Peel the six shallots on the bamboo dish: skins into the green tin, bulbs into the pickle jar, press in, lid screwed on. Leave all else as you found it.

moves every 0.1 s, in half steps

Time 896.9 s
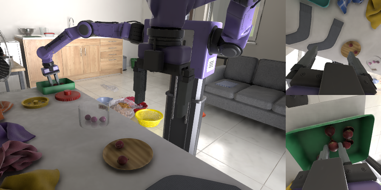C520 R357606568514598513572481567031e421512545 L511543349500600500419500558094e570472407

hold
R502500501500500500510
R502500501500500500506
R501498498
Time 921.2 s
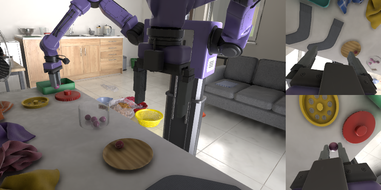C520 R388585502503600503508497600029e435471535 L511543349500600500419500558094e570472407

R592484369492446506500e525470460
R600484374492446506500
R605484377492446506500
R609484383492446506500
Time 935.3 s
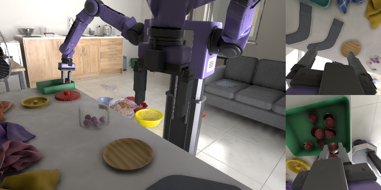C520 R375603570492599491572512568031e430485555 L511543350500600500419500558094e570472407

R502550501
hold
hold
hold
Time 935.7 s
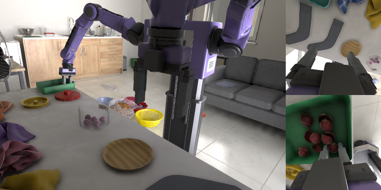C520 R375609570491599492572512568031e429489556 L511543349500600500419500558094e570472407

hold
R500500500500500500505
hold
hold
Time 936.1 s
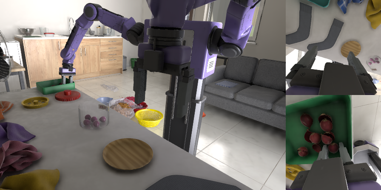C520 R375609570491599492572512568036e429489556 L511543349500600500419500558094e570472407

R500500500
R500500500503500497500
R498496499522500477500e480514456
R498490499541500456500
R498490499543500457500
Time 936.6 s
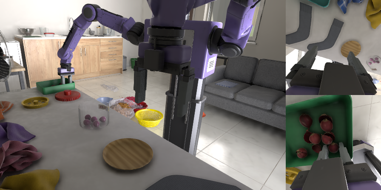C520 R375608571501600500573499569036e426491550 L511542350500600500419500558094e570472407

R502496499528500471500e480530448
hold
R502498501
hold
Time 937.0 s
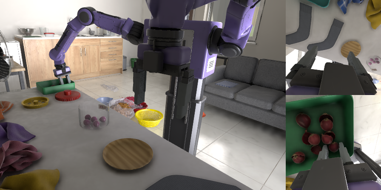C520 R375608570514598513571481567036e424495544 L511543349500600500419500558094e570472407

hold
R499500498500500500497
R499500498500500500496
hold
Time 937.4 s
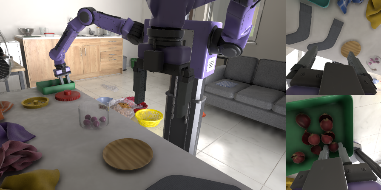C520 R375608570514598512571481567032e424495544 L511543349500600500419500558094e570472407

R501498502500500500497
hold
hold
hold
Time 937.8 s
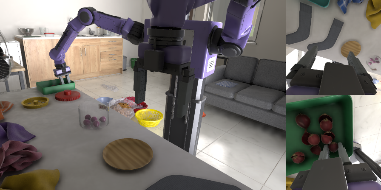C520 R375608570514598512571481567030e424495544 L511543349500600500419500558094e570472407

hold
R500500500500500500496
R500500500500500500509
R501488498
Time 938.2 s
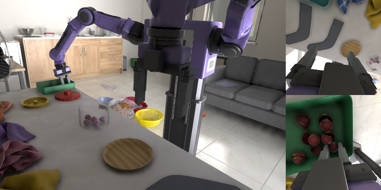C520 R375608570514598512571481567030e424495544 L511543349500600500419500558094e570472407

R497464497
R484448485
R457456462
R442482449
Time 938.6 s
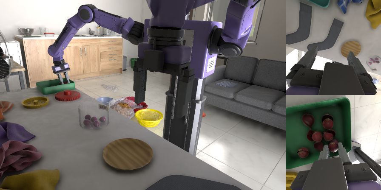C520 R372601568513598512572482567030e425491542 L511543349500600500419500558094e570472407

R442522451
R458540466
R478534483
R492516493
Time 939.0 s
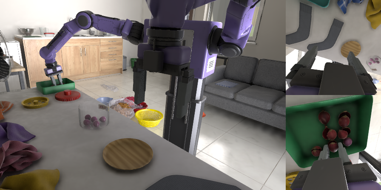C520 R364606562514598513571481567030e422500540 L510543349500600500419500558094e570472407

hold
hold
R500500500
R499502502500500500510
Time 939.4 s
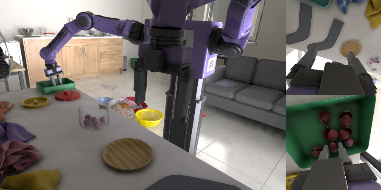C520 R364606561514598513571481567030e422501540 L511543349500600500419500558094e570472407

R499500502500500500506
hold
hold
hold
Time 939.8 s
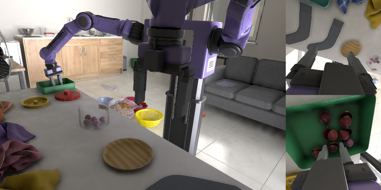C520 R364606562514598512571481567036e422501540 L511543349500600500419500558094e570472407

R510486507
R523472520
R545472539
R559484552
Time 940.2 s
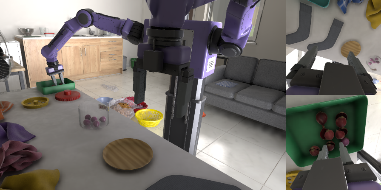C520 R367603564514598512571482568036e423496541 L511543349500600500419500558094e570472407

R556514549
R539540535
R519542519
hold
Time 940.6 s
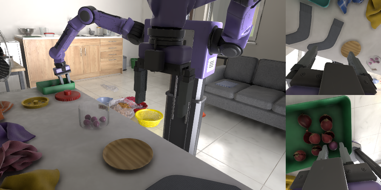C520 R375607571514598512571482568036e424494544 L511543349500600500419500558094e570472407

hold
R502500501
hold
hold
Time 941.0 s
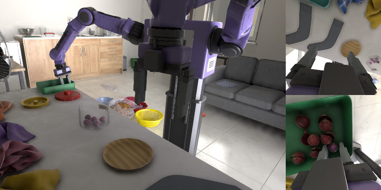C520 R375608571514598512571481567036e424495544 L511543349500600500419500558094e570472407

hold
R500500500500500500497
hold
R501498498500500500496
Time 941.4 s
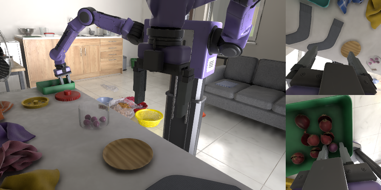C520 R375608571514598512571481567036e424495544 L511543349500600500419500558094e570472407

hold
hold
R500500500500500500497
hold
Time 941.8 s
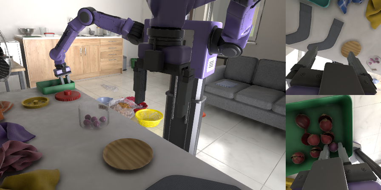C520 R375608571514598512571481567030e424495544 L511543349500600500419500558094e570472407

R500500500500500500497
hold
hold
R500500500500500500496
R500500500500500500509
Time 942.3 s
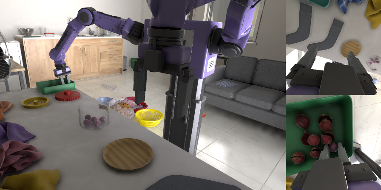C520 R375608571514598512571481567028e424495544 L511543349500600500419500558094e570472407

hold
hold
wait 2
R500464500
R502428494499498502500
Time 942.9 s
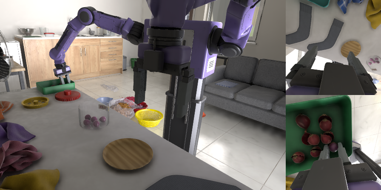C520 R375606571514598513571481568029e424494544 L511543349500600500419500558094e570472407

R505400464499492502500e530414478
R514398427497486503500e536406465
R522422388495478503500
R526452360493472502500
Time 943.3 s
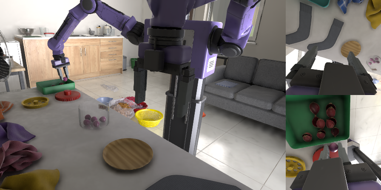C520 R377591559510599512566484574029e429480539 L511543349500600500419500558094e570472407

R532476342491466501500
R537484338491464503500
R546484338490464505500
R553482341492464506500
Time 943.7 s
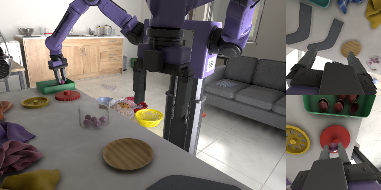C520 R383588532506599509550489586029e435471528 L511543349500600500419500558094e570472407

R561482343492464506500
R566484347492464506500
R573486351492464506500
R580484355494464506500
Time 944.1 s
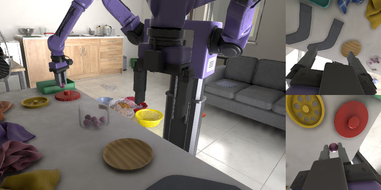C520 R394585507500600506531494595029e443464517 L511543349500600500419500558094e570472407

R589484360494464506500
R596482364494464506500
R601484368494464506500
R605484371496464507500
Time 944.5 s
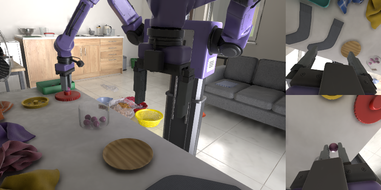C520 R409582484495600502511498599029e453459507 L511543349500600500419500558094e570472407

R608486374496464507500
R613490378496466507500
R619498386496466507500e576492450
R616514394498468508500e569504446
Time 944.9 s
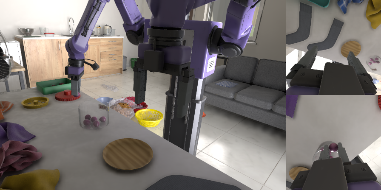C520 R428581465490600500491500600029e467457497 L511543349500600500419500558094e570472407

R594556420498474506500e540532433
R565598447499482504500
R532620472
R512612487
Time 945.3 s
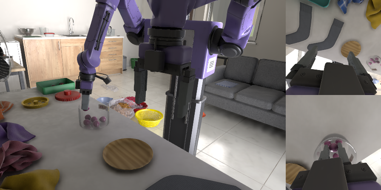C520 R439596456488599499481499598029e471464485 L511543349500600500419500558094e570472407

R501576496
R500538500
hold
hold
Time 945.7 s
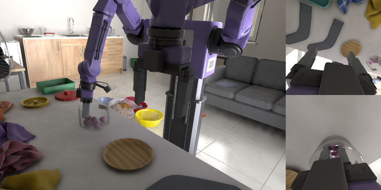C520 R439603455488599498481500598029e468471480 L511543349500600500419500558094e570472407

hold
hold
R500500500500500500510
R500500500500500500507
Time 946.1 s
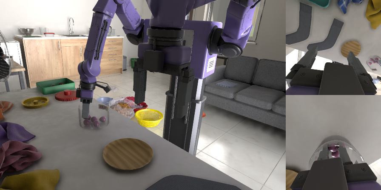C520 R439603455488599498481500598038e468471480 L511543349500600500419500558094e570472407

hold
hold
R500482500
R500450500
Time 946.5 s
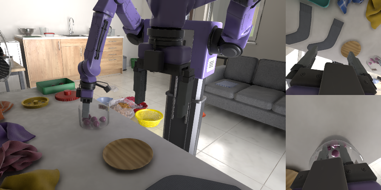C520 R439601455488599498481500598036e468471480 L511543349500600500419500558094e570472407

R498408501
R492374506
R469376520501500498500
R433404542501500496500
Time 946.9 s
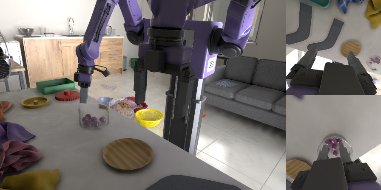C520 R436583457488599497481500598036e473459490 L511543349500600500419500558094e570472407

R396446560502500494500
R373482574502500494500
R363504577502500494500
R362518581502500494500
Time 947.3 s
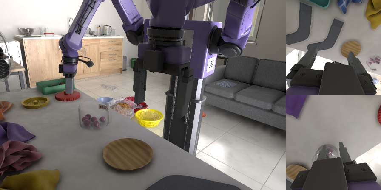C520 R416579468492600498481500598036e462457502 L511543349500600500419500558094e570472407

R364522582502500494500
R364526582502500494500
R364528582
R362528581501500496500e413562557
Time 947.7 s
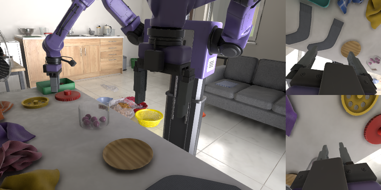C520 R394583481495600499481501598036e445464510 L511543349500600500419500558094e570472407

R362528581501500496500e420570557
R363526579501502496500e425578554
R365528580501500496500
R365530578501500496500
